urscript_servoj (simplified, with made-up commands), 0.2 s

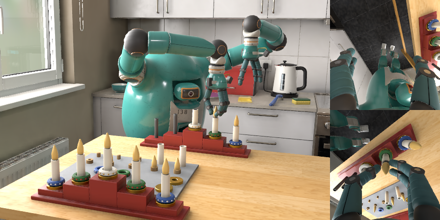R joints 116 58 -86 108 -68 83 -111, 412 -104 157, -1 1 -100, 100 6 -1, 18, tips 0 -18 145, 12 17 147, -12 17 146. L joints 111 69 -62 117 -62 101 0, 350 155 251, 1 0 -100, 19 -98 0, 126, tips 0 75 145, 12 -74 147, -12 -74 147. Torso joints 474. Base. Camera 1485 -1167 467, -78 60 -20, 61 79 1
right: servoj([2.0211, 1.0156, -1.5043, 1.8934, -1.1902, 1.4509, -1.9430])
right: rq_move(219)
right: set_thumb([0.000, -0.018, 0.145])
right: set_index([0.012, 0.017, 0.147])
right: set_middle([-0.012, 0.017, 0.146])
left: servoj([1.9387, 1.1995, -1.0813, 2.0498, -1.0743, 1.7689, -0.0085])
left: rq_move(0)
left: set_thumb([0.000, 0.075, 0.145])
left: set_index([0.012, -0.074, 0.147])
left: set_middle([-0.012, -0.074, 0.147])
set_torso([0.474])
set_base([0.000, 0.000, 0.0000])

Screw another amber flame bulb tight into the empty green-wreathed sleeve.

right: servoj([1.9693, 1.0076, -1.4363, 1.8877, -1.2182, 1.5020, -2.3906])
right: set_index([0.012, 0.017, 0.146])
left: servoj([1.9376, 1.1987, -1.0823, 2.0491, -1.0750, 1.7683, -0.0091])
